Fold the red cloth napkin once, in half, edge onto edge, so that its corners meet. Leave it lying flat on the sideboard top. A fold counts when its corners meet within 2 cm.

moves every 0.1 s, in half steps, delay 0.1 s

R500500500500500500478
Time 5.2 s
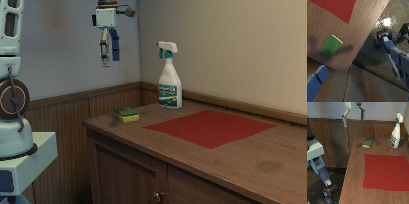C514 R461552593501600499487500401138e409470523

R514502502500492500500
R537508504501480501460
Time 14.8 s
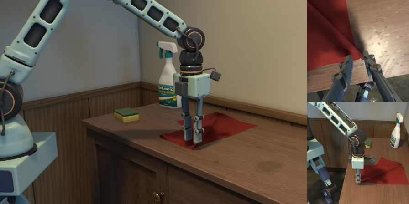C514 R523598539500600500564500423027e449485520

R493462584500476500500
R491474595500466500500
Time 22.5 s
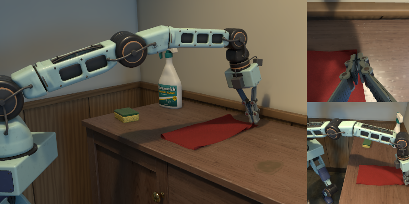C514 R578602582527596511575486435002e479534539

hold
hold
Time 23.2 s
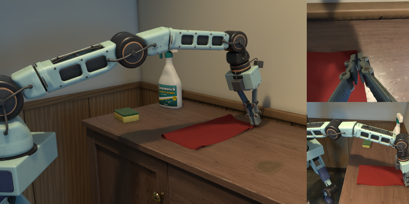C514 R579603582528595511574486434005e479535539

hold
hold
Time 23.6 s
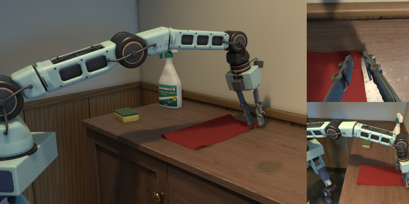C514 R579603582528595511574486434027e479535539

R496464496
R487442488500500503500
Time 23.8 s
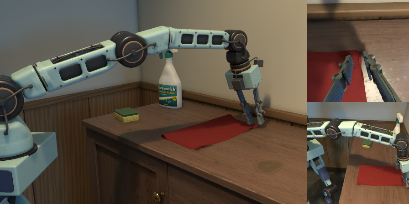C514 R579601582528595511574486434027e479534539

R477430478499500507500
R463428466493500513500
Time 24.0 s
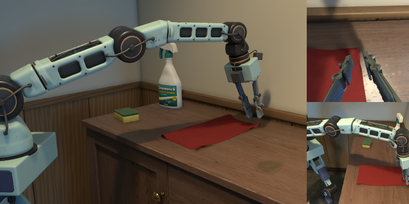C514 R577594580527596511574487434027e478531538

R450430454491500519500
R439442446491500522500
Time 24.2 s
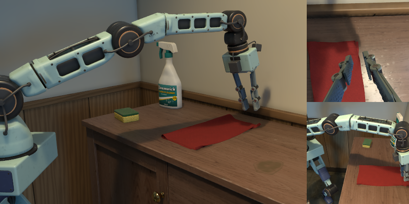C514 R573586577522597509575489435027e477527537

R433452440490500526500
R428462436490500526500
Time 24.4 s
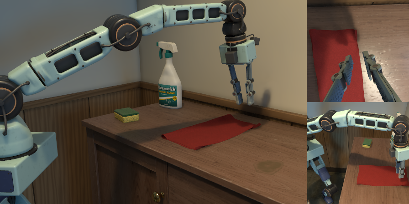C514 R566580570514599506575493435027e476522535

R425476430492502523500
R421480429493502516500
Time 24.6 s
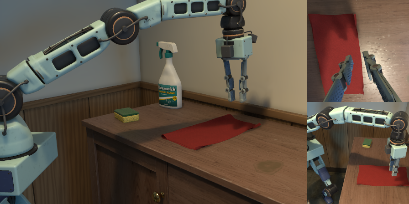C514 R559577564505600502576497435027e474518532

R421486432497500509500
R426492436
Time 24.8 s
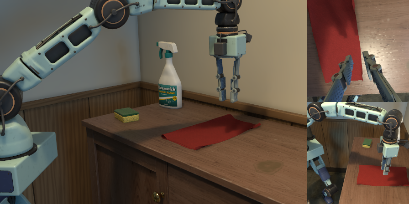C514 R551575556501600500576499435027e469507527

R433498440
R445502454
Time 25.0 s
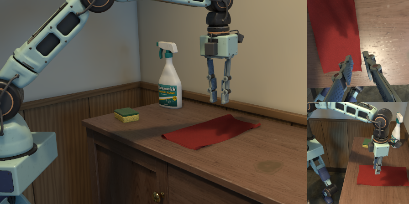C514 R543574549501600501576500435027e461496522

R459504465
R475502477
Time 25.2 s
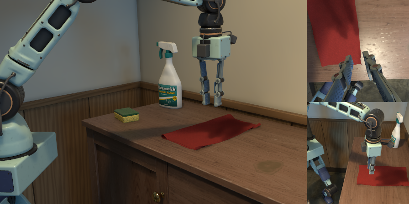C514 R537574545501600501576500435027e455490518

R488502489
hold
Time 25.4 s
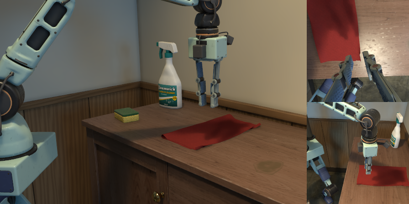C514 R535574542500600501576500435027e452487517

hold
R491516492500504500500
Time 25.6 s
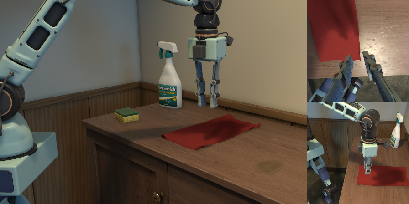C514 R535575542500600500576500435027e452487517

R481536482500506500497
R474554473500506500500
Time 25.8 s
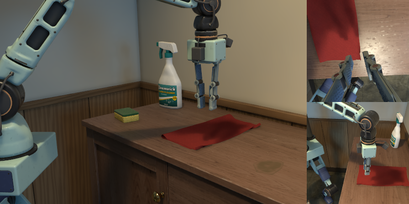C514 R534576542500600500575500434027e452487516

R471570470500506500500
R474580473500506500500
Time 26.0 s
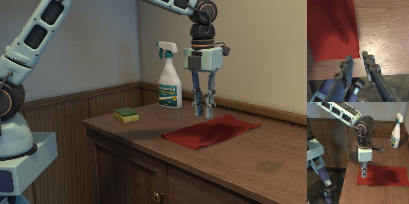C514 R532581539500600500574500433024e450486515

R478580477500508500500
R487570485499508501500e512508508
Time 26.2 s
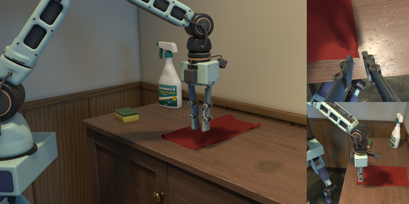C514 R528592535500600500572500431024e450485514

R491554492
R496538499500504500500
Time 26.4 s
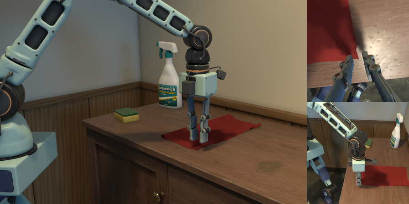C514 R527599534500600500570500429024e452486515

R500524497
R501514499
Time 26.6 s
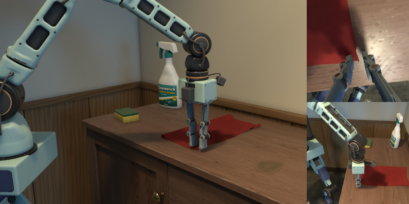C514 R526602534500600500569500428024e453487515

hold
hold
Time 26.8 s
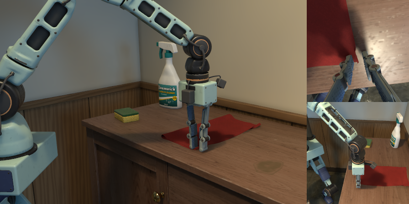C514 R527604534500600500569500427024e454488515

R499498501500500500492
R499500501
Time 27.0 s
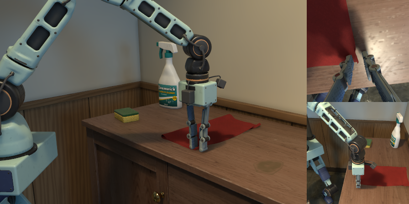C514 R527604534500600500569500427024e454488515

hold
hold
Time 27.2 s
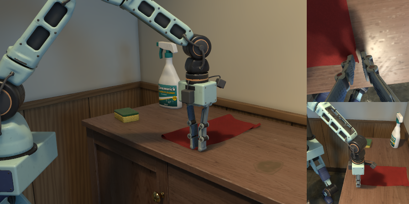C514 R526604534500600500569500427016e454488515

R500500500500500500493
hold
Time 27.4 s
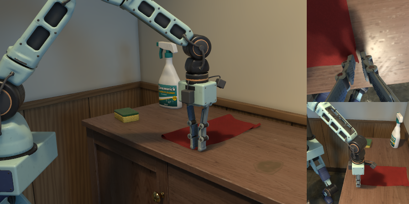C514 R526604534500600500569500427016e454488515

R500502500
hold
